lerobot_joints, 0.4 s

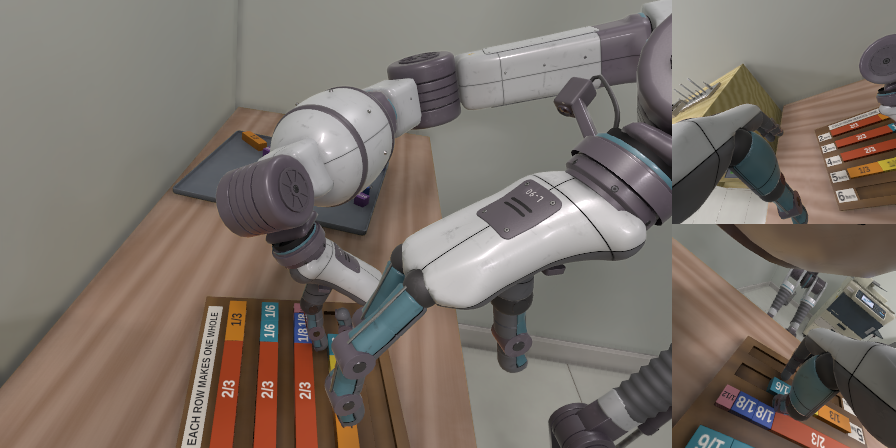R joints 91 22 -79 78 101 -104 -116, 654 -23 40, 2 1 -100, -99 10 -1, 15, tips 21 33 153, 23 82 155, 9 54 90. L joints 83 57 -51 128 48 -96 66, 650 233 262, 0 0 -100, -98 -18 0, 119, tips 22 14 152, 30 -130 154, 6 -130 154. Torso joints 468. Base. Camera 799 489 543, -19 -84 -51, -98 15 13
{"right_j1.pos": 91.1, "right_j2.pos": 22.0, "right_j3.pos": -79.4, "right_j4.pos": 78.3, "right_j5.pos": 101.2, "right_j6.pos": -103.7, "right_j7.pos": -116.3, "right_grip.pos": 12, "right_thumb_x.pos": 21.4, "right_thumb_y.pos": 32.9, "right_thumb_z.pos": 153.3, "right_index_x.pos": 23.0, "right_index_y.pos": 82.3, "right_index_z.pos": 154.8, "right_middle_x.pos": 8.8, "right_middle_y.pos": 54.0, "right_middle_z.pos": 90.5, "left_j1.pos": 82.7, "left_j2.pos": 56.7, "left_j3.pos": -51.0, "left_j4.pos": 128.0, "left_j5.pos": 47.9, "left_j6.pos": -96.3, "left_j7.pos": 66.4, "left_grip.pos": 100, "left_thumb_x.pos": 21.6, "left_thumb_y.pos": 13.6, "left_thumb_z.pos": 151.9, "left_index_x.pos": 29.9, "left_index_y.pos": -129.6, "left_index_z.pos": 153.6, "left_middle_x.pos": 5.8, "left_middle_y.pos": -130.2, "left_middle_z.pos": 154.5, "t1.pos": 468.5, "forward.pos": 0.0, "left.pos": 0.0, "turn_left.pos": 0.0}

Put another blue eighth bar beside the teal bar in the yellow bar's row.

{"right_j1.pos": 94.9, "right_j2.pos": 24.1, "right_j3.pos": -81.7, "right_j4.pos": 80.4, "right_j5.pos": 105.9, "right_j6.pos": -101.6, "right_j7.pos": -112.9, "right_grip.pos": 13, "right_thumb_x.pos": 21.6, "right_thumb_y.pos": 32.0, "right_thumb_z.pos": 153.3, "right_index_x.pos": 23.0, "right_index_y.pos": 83.3, "right_index_z.pos": 154.8, "right_middle_x.pos": 8.8, "right_middle_y.pos": 54.0, "right_middle_z.pos": 92.5, "left_j1.pos": 82.7, "left_j2.pos": 56.6, "left_j3.pos": -51.1, "left_j4.pos": 128.0, "left_j5.pos": 47.9, "left_j6.pos": -96.4, "left_j7.pos": 66.5, "left_grip.pos": 100, "left_thumb_x.pos": 21.6, "left_thumb_y.pos": 13.6, "left_thumb_z.pos": 151.9, "left_index_x.pos": 29.9, "left_index_y.pos": -129.6, "left_index_z.pos": 153.6, "left_middle_x.pos": 5.8, "left_middle_y.pos": -130.2, "left_middle_z.pos": 154.5, "t1.pos": 468.7, "forward.pos": 0.0, "left.pos": 0.0, "turn_left.pos": 0.0}
